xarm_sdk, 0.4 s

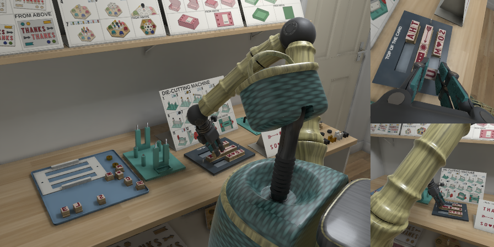R 564 -477 96, -10 -52 -85, -98 18 1, 26. Camera -225 672 914, 58 -68 -45, -75 -66 3
arm.set_servo_cartesian([564.0, -476.6, 96.1, 179.6, -31.6, -100.0])
arm.set_gripper_position(195)

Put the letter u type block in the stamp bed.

arm.set_servo_cartesian([545.6, -524.9, 89.2, 179.8, -32.1, -98.5])
arm.set_gripper_position(0)
